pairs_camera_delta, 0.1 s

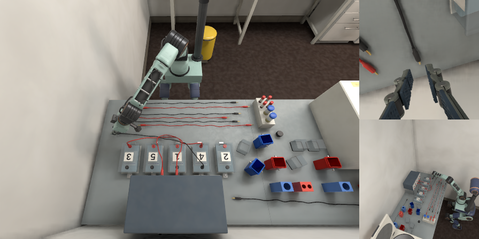R -361 56 896, -57 31 76, -9 90 -43, 27. Base. Camera 889, 0 -44 -90

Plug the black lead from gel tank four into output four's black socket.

position x=+0 y=+0 z=+1 rotation rx=-0.5 ry=+0.1 rz=+0.3 | base forward=+0 left=+0 turn_left=+0.0
